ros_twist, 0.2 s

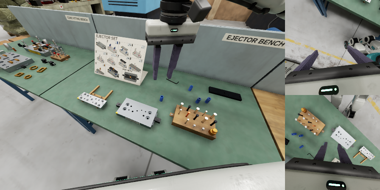R 431 -118 273, -1 0 -100, 0 100 0, 44. L 247 508 267, 1 -1 -100, 0 -100 1, 128. Base. Head -7 49. Camera 147 -9 495, 65 -8 -75, -12 -99 0

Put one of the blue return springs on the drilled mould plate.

right_twist: {linear: {x: 0.164, y: -0.118, z: -0.124}, angular: {x: 0.00, y: 0.00, z: 0.00}}
right_gripper: {position: 0.044}
left_twist: {linear: {x: -0.063, y: 0.080, z: -0.124}, angular: {x: 0.00, y: 0.00, z: 0.00}}
left_gripper: {position: 0.128}
cmd_vel: {linear: {x: 0.000, y: 0.000}, angular: {z: 0.00}}
head: {pan: 0.00, tilt: 0.00}
